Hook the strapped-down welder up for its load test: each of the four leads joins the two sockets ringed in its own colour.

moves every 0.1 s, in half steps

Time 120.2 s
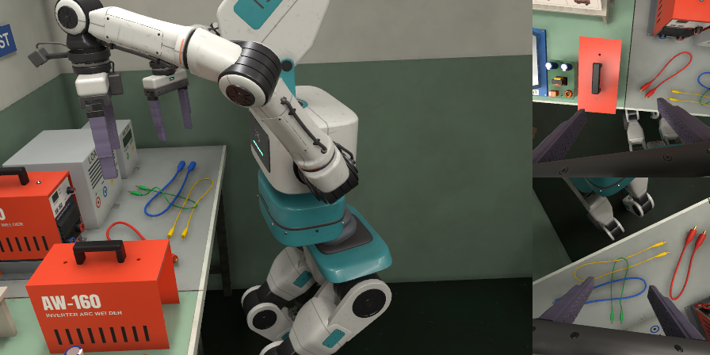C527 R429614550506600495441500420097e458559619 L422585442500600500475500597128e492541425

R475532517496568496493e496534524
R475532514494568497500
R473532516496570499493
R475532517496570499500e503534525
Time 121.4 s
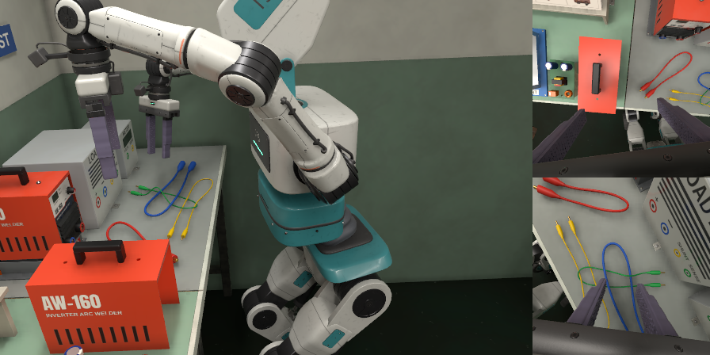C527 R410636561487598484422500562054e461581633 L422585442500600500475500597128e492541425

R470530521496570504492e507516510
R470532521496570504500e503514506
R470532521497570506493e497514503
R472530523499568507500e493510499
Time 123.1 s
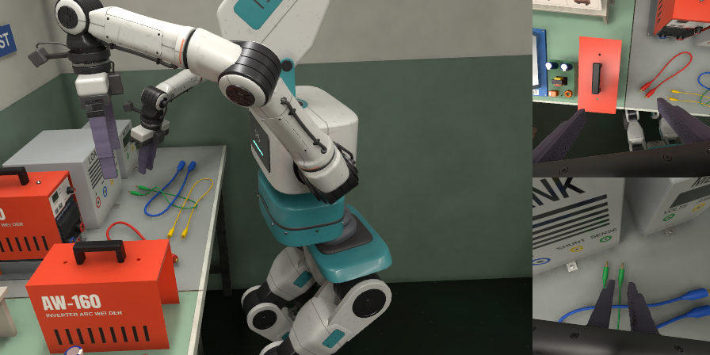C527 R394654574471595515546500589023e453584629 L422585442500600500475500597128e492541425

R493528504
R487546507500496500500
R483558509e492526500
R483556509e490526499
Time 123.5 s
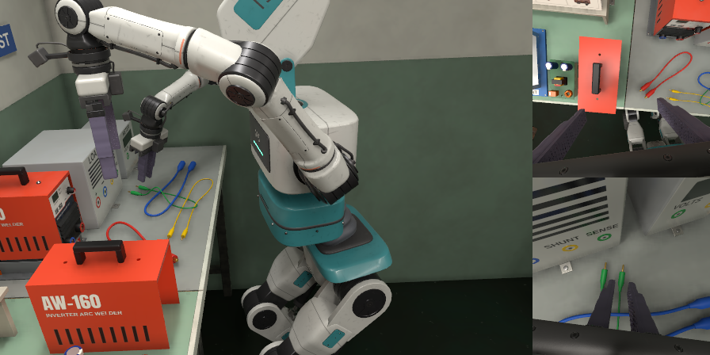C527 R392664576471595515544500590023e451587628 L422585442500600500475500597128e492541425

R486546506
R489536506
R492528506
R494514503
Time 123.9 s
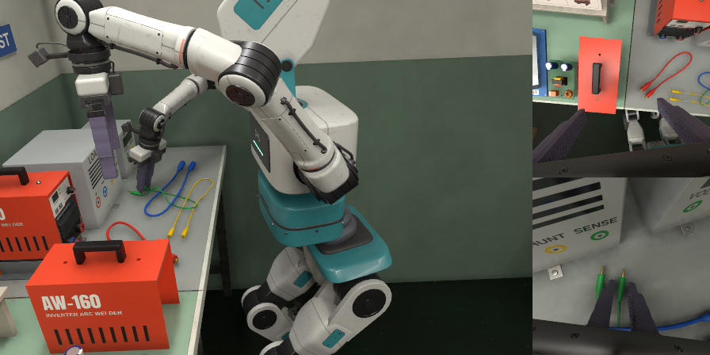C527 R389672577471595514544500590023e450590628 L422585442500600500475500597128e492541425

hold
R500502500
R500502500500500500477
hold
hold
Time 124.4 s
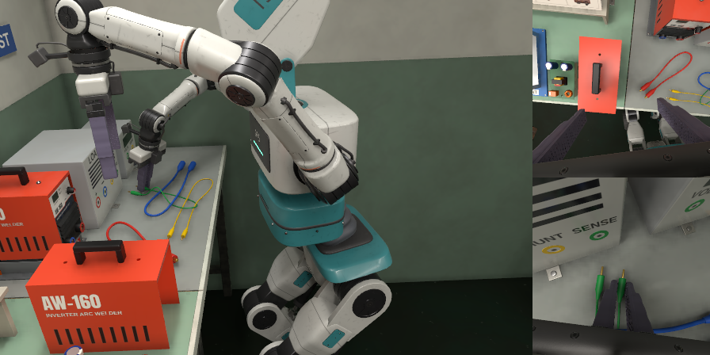C527 R389673577471595514544500590012e449591628 L422585442500600500475500597128e492541425

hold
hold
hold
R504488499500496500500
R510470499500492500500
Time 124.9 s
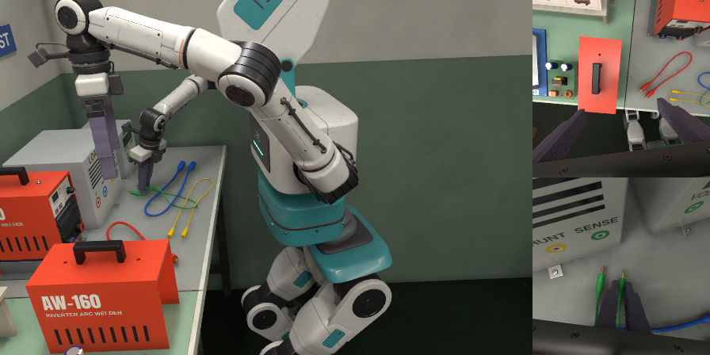C527 R389671577470594514542500591011e450590628 L422585442500600500475500597128e492541425

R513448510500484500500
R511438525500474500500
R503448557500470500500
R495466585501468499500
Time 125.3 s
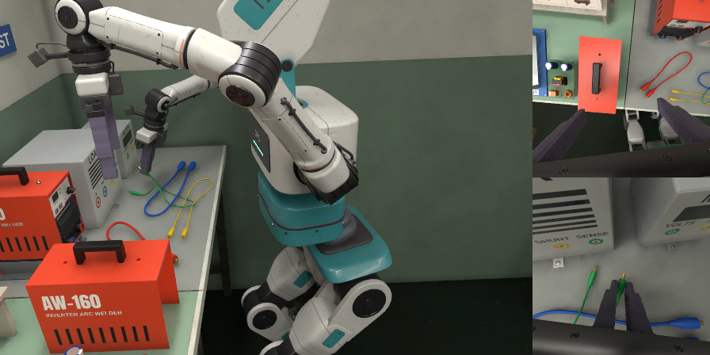C527 R391659586468594507524500597012e460593636 L422585442500600500475500597128e492541425

R490478598501468499500
R487484598500468500500
R479490586500472500500
R470496567503478500500
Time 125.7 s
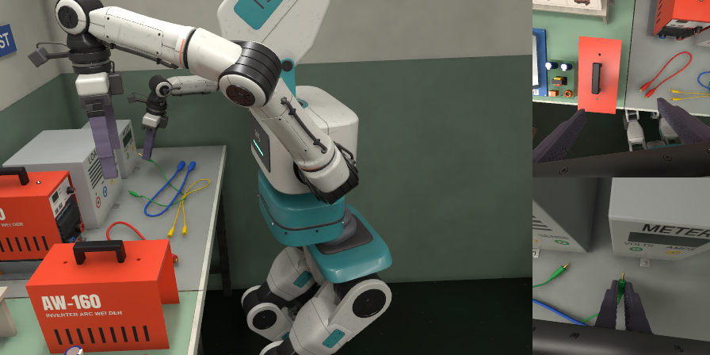C527 R387656606468595500502501600011e473601643 L422585442500600500475500597128e492541425

R468500538503488500500
R468502516501494501500
R479502504501498501500
hold
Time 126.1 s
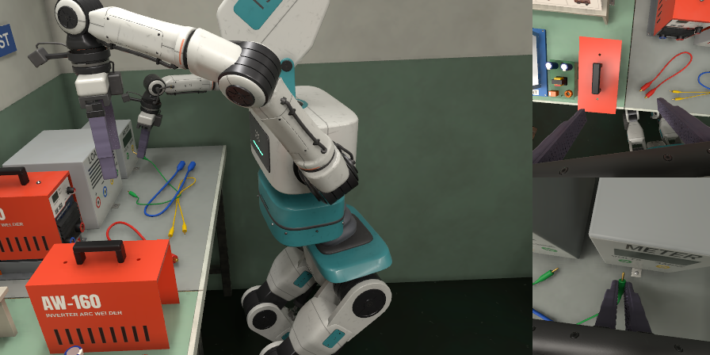C527 R381657610468595499498500600011e471600642 L422585442500600500475500597128e492541425

hold
hold
R506506511500510500500
R510512524500524500500
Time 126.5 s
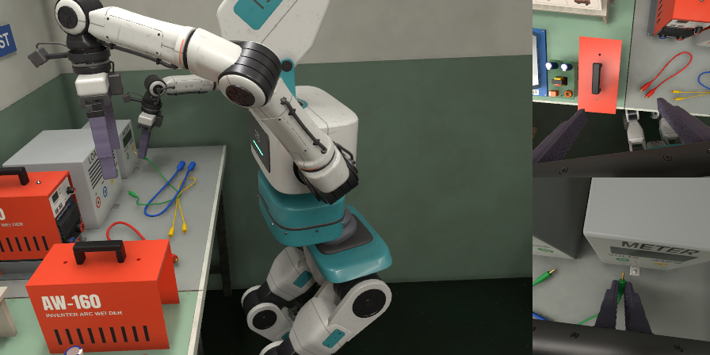C527 R382658611468595501503500600011e472600642 L422585442500600500475500597128e492541425

R514516537500536500500
R518520547500544500500
R521524552500548500500
R523526554501550499500
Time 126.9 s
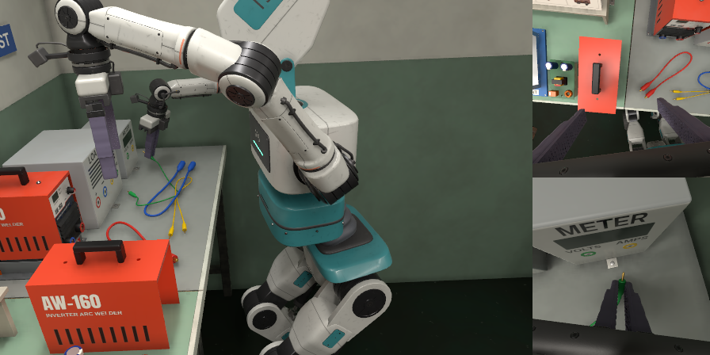C527 R386662622470595511537501593011e475603644 L422585442500600500475500597128e492541425

R521524549503548500500
R520524545501542501500
R511526534500530500500
R503528523500518500500
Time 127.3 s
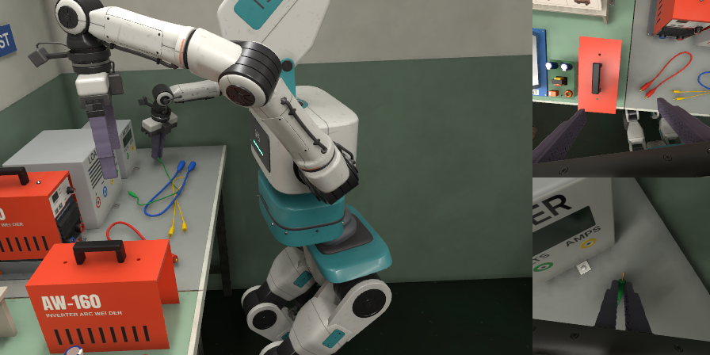C527 R390668630474595520561500579011e477604644 L422585442500600500475500597128e492541425

R496528513
R494526508500502500512
R496520507
hold
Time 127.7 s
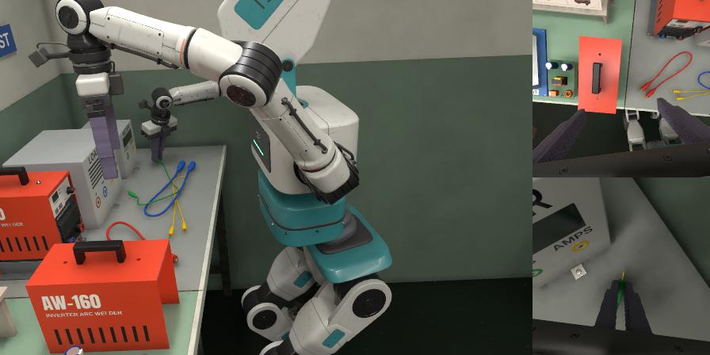C527 R389671632475595520563501578011e476604644 L423585442500600500475500597128e492541425

hold
hold
hold
hold
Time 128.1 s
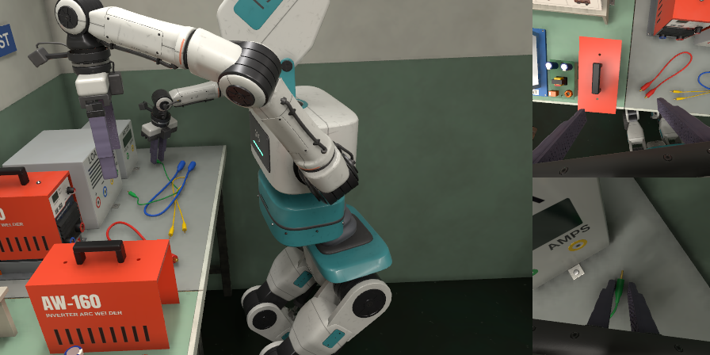C527 R389672632475595520563500578023e476604644 L422585442500600500475500597128e492541425

hold
R499502496500504500500
R499504493500508500477
hold
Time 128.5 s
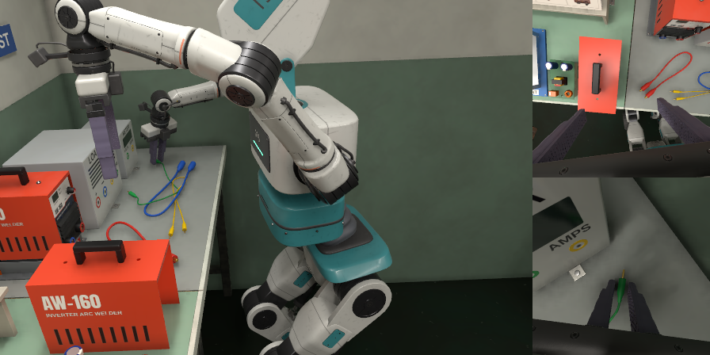C527 R388673631475595521565500576023e475604644 L422585442500600500475500597128e492541425

hold
R500502500
hold
hold
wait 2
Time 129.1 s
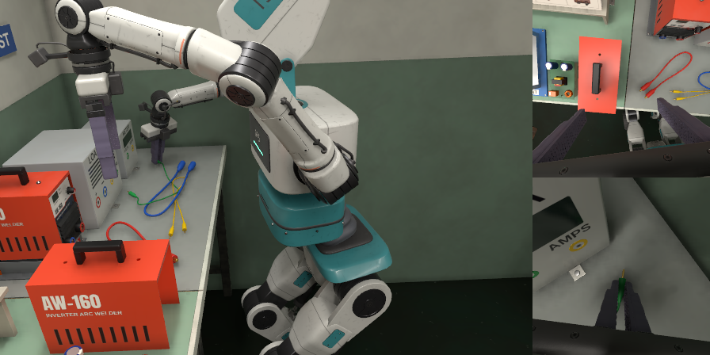C527 R388673631475595521565500576011e475603644 L422585442500600500475500597128e492541425

R503484494500496500500
R508464486500488500500
R511444472500472500500
R507434456500458500500
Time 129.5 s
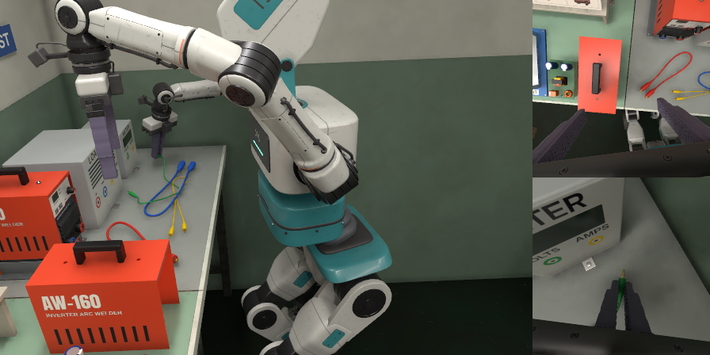C527 R390664627472594517553500585011e478604644 L422585442500600500475500597128e492541425

R498448442501444499500
R491468435501436499500
R481482436499438499500
R474488446499446499500
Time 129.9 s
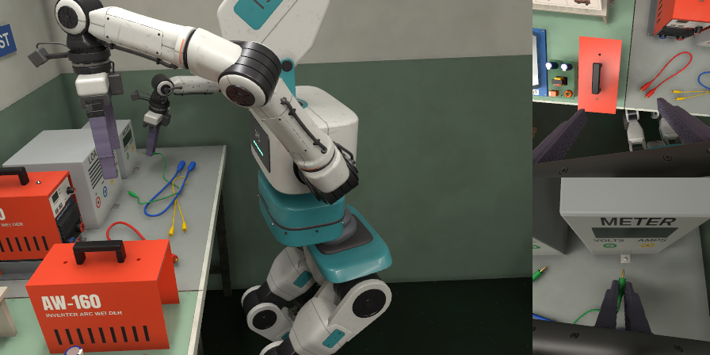C527 R388657613468595504510499600011e477603644 L422585442500600500475500597128e492541425

R466496463500466500500
R463504483499486501500
R476504496499496501500
hold
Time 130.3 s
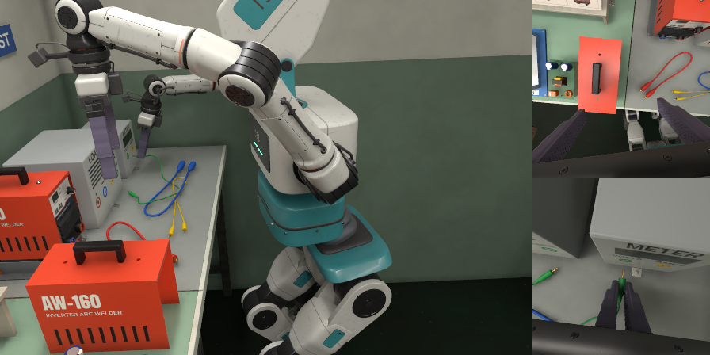C527 R382657609468595500498500600011e471601642 L422585442500600500475500597128e492541425

hold
R500500500500500500500
hold
R496500501
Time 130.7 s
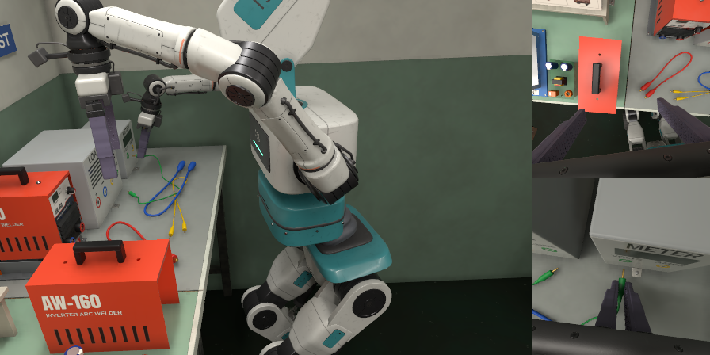C527 R382657609468595500498500600011e471601642 L422585442500600500475500597128e492541425

R493498501
R489498500500498500500
R489498500
R489500500
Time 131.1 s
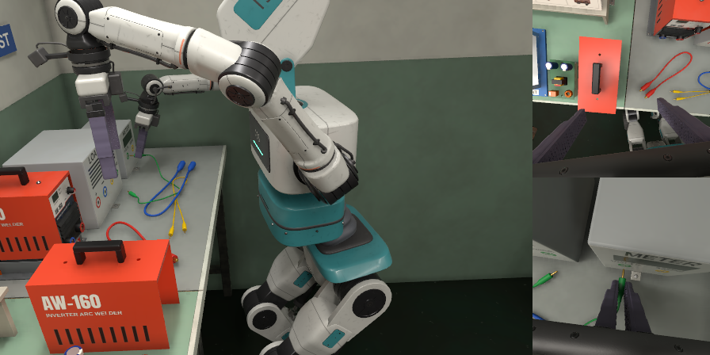C527 R379656610468595499497500600011e469600641 L422585442500600500475500597128e492541425

R489500500
R489500500
R489500500
R489500500
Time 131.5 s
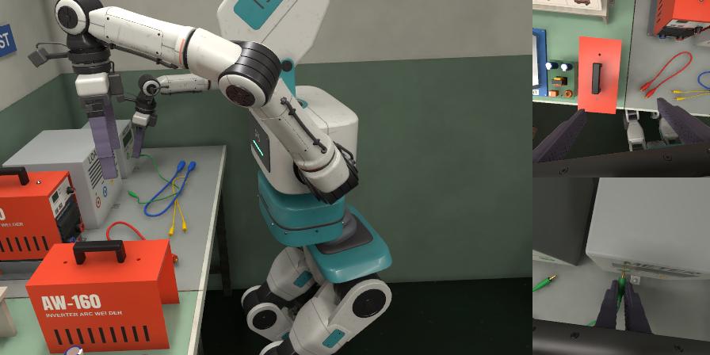C527 R377657610468595499497500600011e467599640 L422585442500600500475500597128e492541425

R489500500
R487500499
R484500499
R484500499
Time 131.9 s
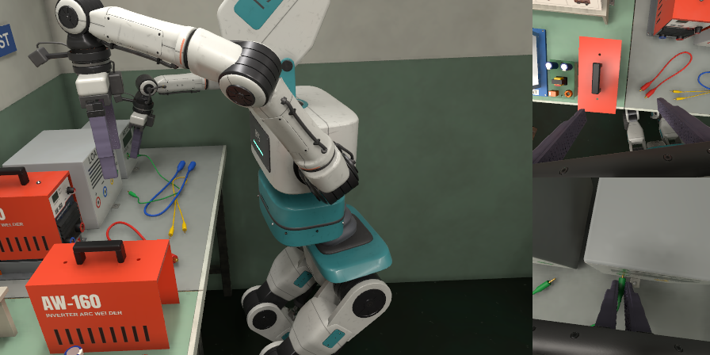C527 R375657610469595499498500600011e465598639 L423585442500600500475500597128e492541425

R483500500
R480500500
R477500500
R475500500
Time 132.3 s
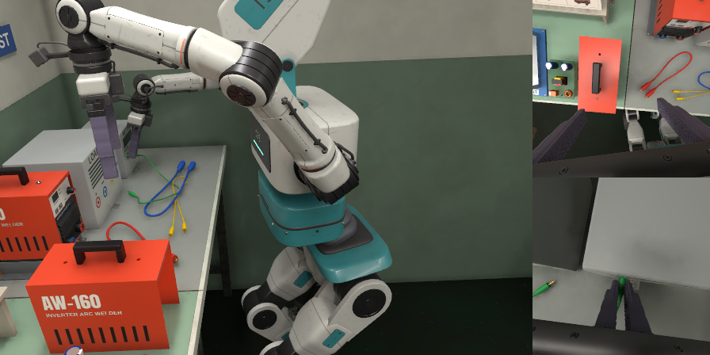C527 R374657610470595499498500600011e464597638 L423585442500600500475500597128e492541425

R475500500
R470500499
R466500500
R497504500500500500500
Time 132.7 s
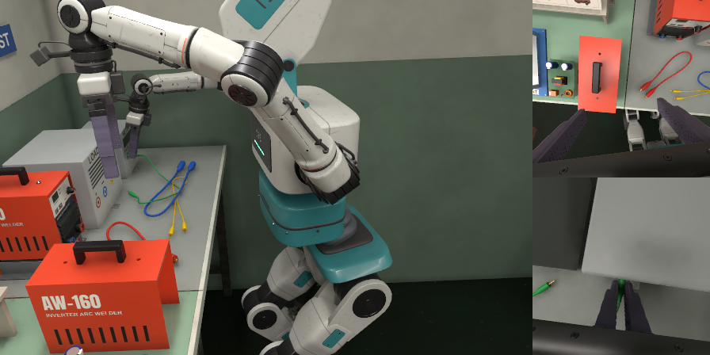C527 R374657610472596499498500600011e462597637 L423585442500600500475500597128e492541425

hold
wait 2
R494504500
hold
R497504500
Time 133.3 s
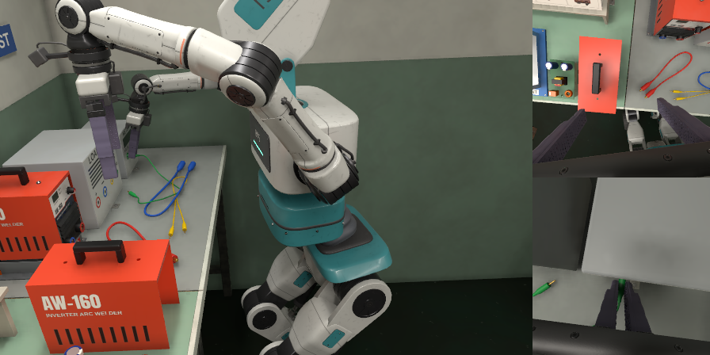C527 R374657610472596499498500600011e462597638 L423585442500600500475500597128e492541425

R500504500
R503504500
hold
hold
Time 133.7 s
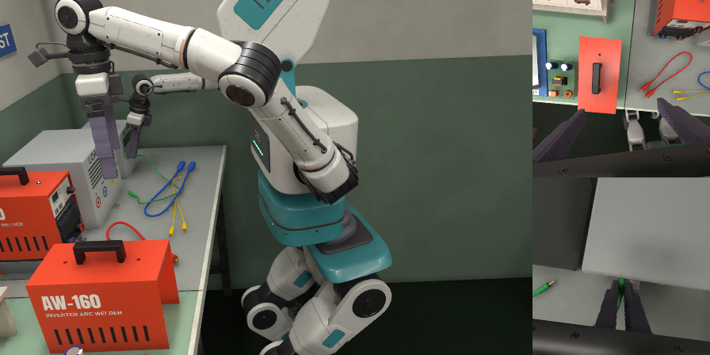C527 R374657610471596499498500600011e463597638 L422585442500600500475500597128e492541425

R503504500499500499515
hold
hold
hold
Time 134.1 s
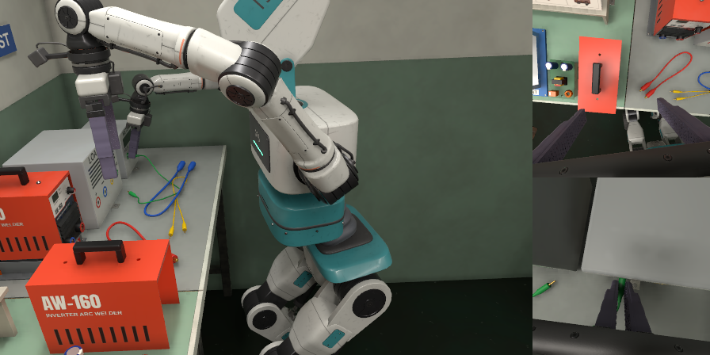C527 R374657609471596499498500600017e463597638 L422585442500600500475500597128e492541425

hold
hold
R503492500
R508478500
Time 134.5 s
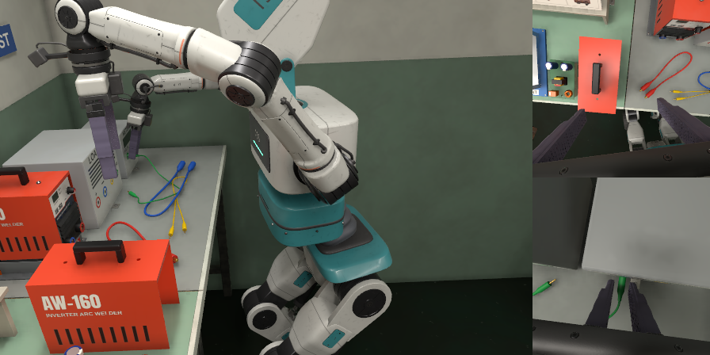C527 R375656609471596499498500600026e463598638 L422585442500600500475500597128e492541425

R516458496
R527438487501506501500
R532438465501516501500
R531464429501530504500
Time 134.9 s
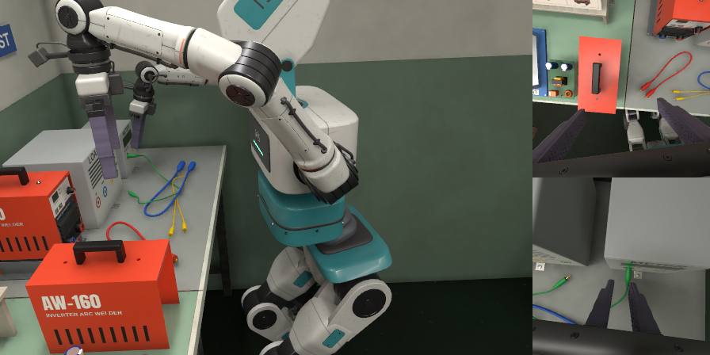C527 R381644604470595502507500600026e465597639 L422585442500600500475500597128e492541425

R527492402501542507500
R524504394503548508500e452470469
R524508394503548508497e438462455
R524508394503548508500e426458438
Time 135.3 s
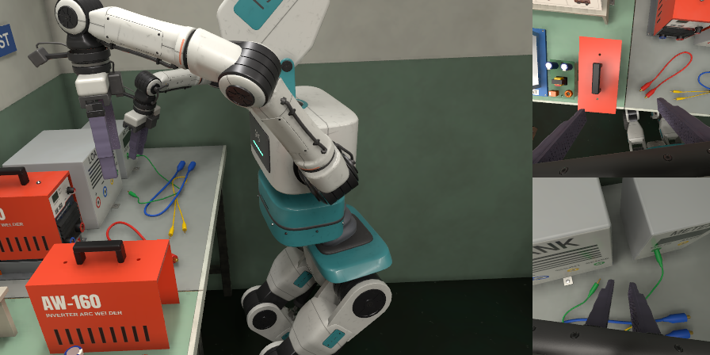C527 R386645580466593516541499591026e455590632 L422585442500600500475500597128e492541425

R524510397503548508500e421462424
R524508405504544507500
R521506417503538506500
R515504439501528504500
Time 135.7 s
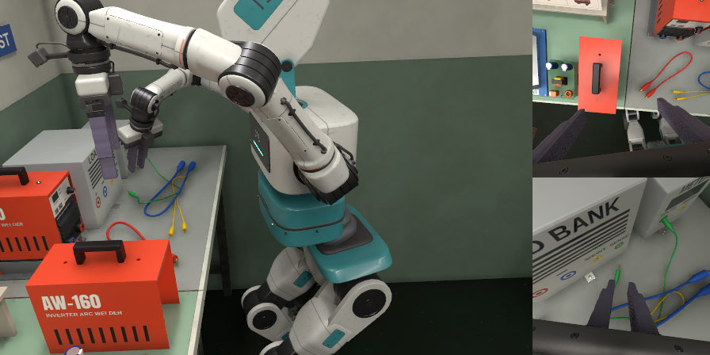C527 R392646561468590530567499574023e439583614 L422585442500600500475500597128e492541425

R508502463500516503500
R504502484
R501502496500502500500
R500500500
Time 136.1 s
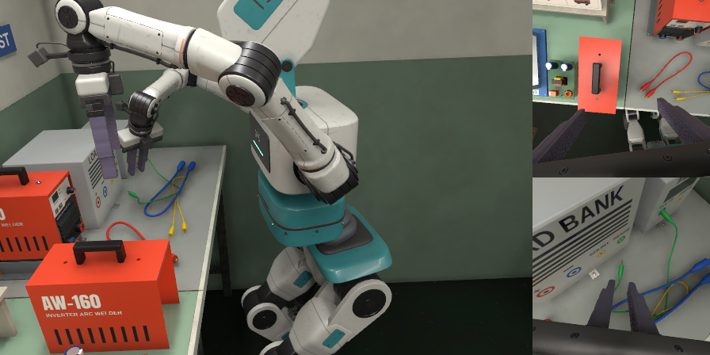C527 R392647557469590532571499571023e435582608 L422585442500600500475500597128e492541425

hold
hold
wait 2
R500500503
hold
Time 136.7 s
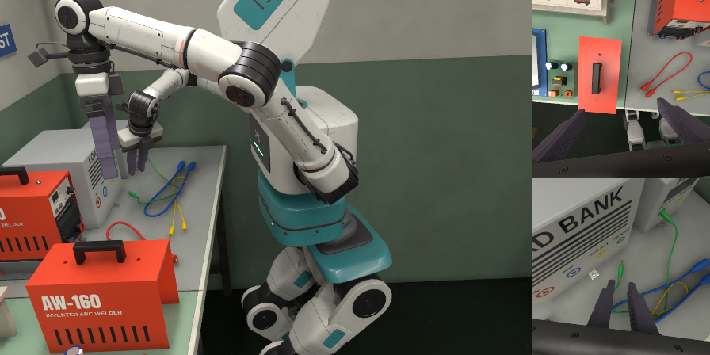C527 R392646558469590532571499571023e435582608 L422585442500600500475500597128e492541425

R500500500
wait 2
R497510503
R492524509
R483542514
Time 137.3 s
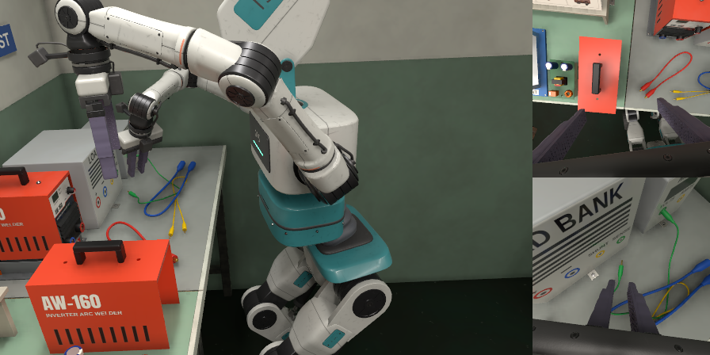C527 R392649558469590532571499571023e435583608 L422585442500600500475500597128e492541425

R477558520499500501500
R476568524e501526513
R475570526e500524508
R479560521
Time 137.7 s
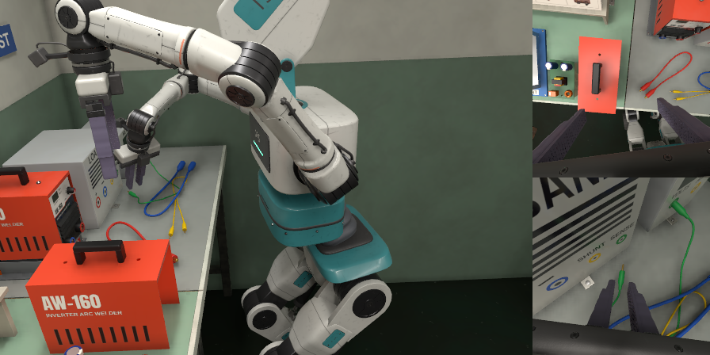C527 R386663563469590531571500571023e435589611 L422585442500600500475500597128e492541425

R483548517
R487536513
R492528509
R494516506
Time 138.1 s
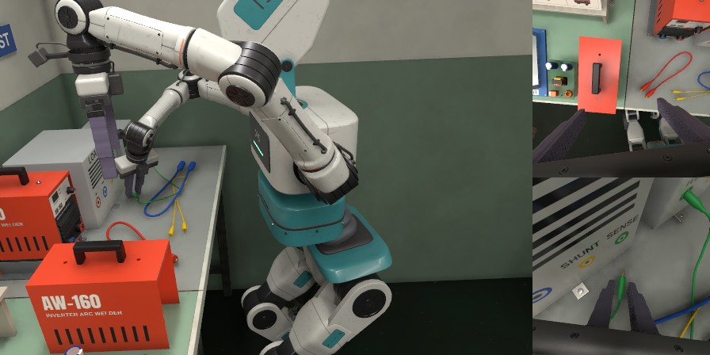C527 R383672566469590531571500571023e435593611 L422585442500600500475500597128e492541425

hold
hold
R500502500500500500477
hold
hold
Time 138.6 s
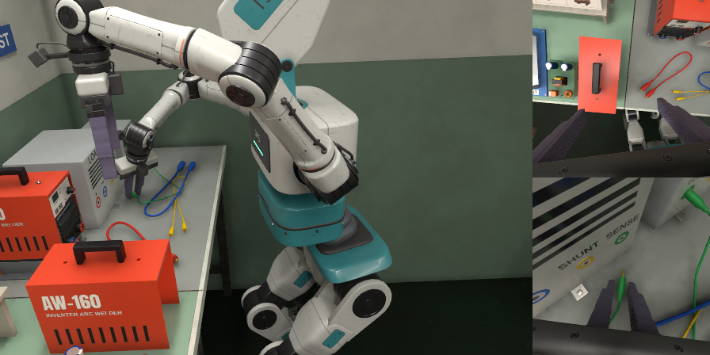C527 R383672567469590531571500571015e435593612 L422585442500600500475500597128e492541425

hold
hold
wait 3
R503488494500496500500
R507472490500492500500
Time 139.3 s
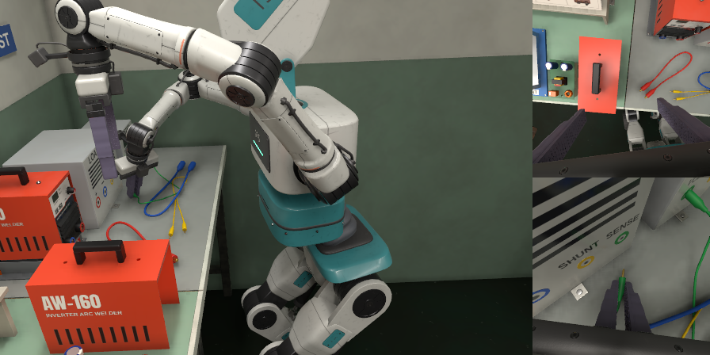C527 R383672566468590531570500571011e435593612 L422585442500600500475500597128e492542425

R514452489500482500500
R518440493500468500500
R517448508499454499500
R510462524499446499500
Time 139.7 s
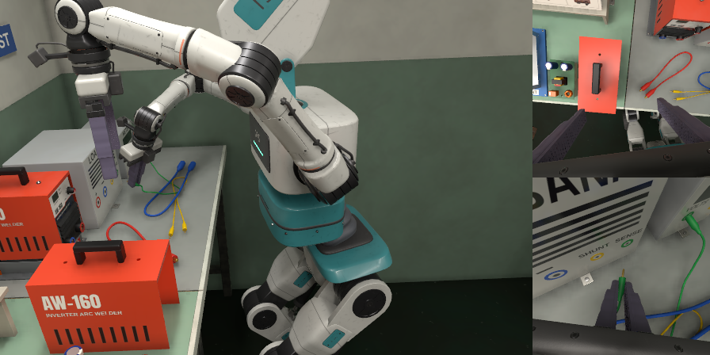C527 R387660565462590522551500586011e441590619 L422585442500600500475500597128e492541425

R506476534500442500500e571510571
R503484537501442501500e575516566
R494490534500448500500
R483494528500458500500
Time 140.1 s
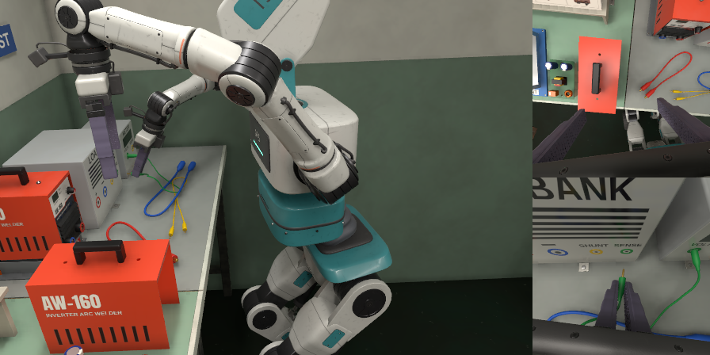C527 R387656573456590504511501599011e457594634 L422585442500600500475500597128e492541425

R475500517500474500500
R472504506503488500500
R482504501
R494502500500500500500
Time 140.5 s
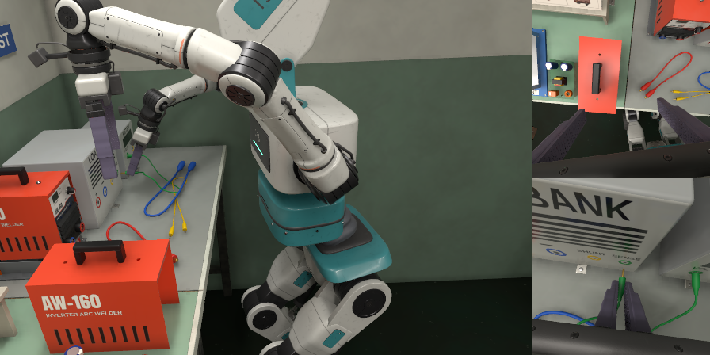C527 R382656575456590499498500600011e458595635 L422585442500600500475500597128e492541425

R500500500
hold
hold
R496498501500498500500
R490496501
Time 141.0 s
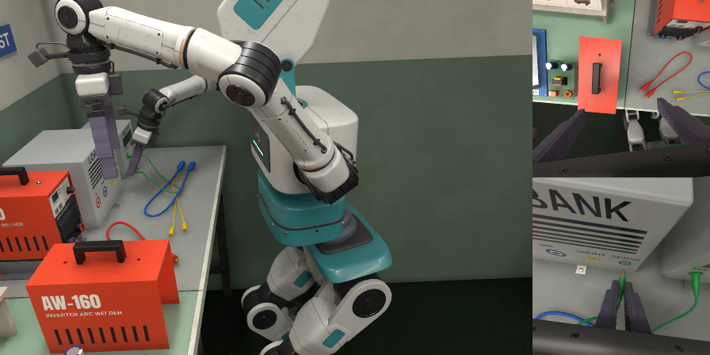C527 R381656575456590499498500600011e458595635 L422585442500600500475500597128e492541425

R487498501
R489500500501500501500
R489500500
R489500500
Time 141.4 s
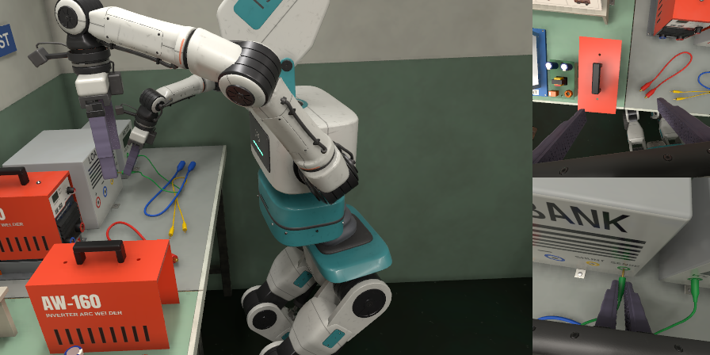C527 R379656575455589499497500600011e457595634 L422585442500600500475500597128e492541425

R489500500
R489498500
R489498500
R486498500
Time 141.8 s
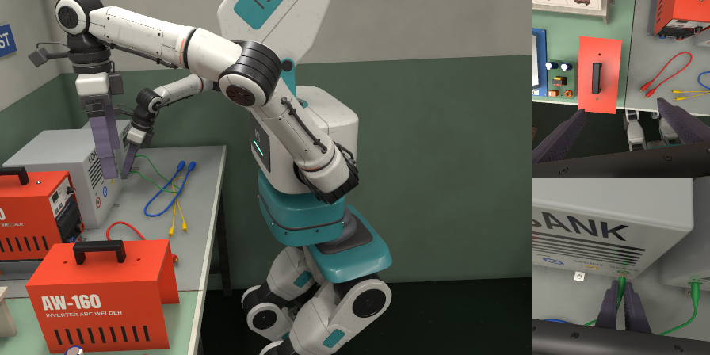C527 R377656575456590499497500600011e455594633 L422585442500600500475500597128e492541425

R483498500
R483498500
R480500500
R479500501499500504500
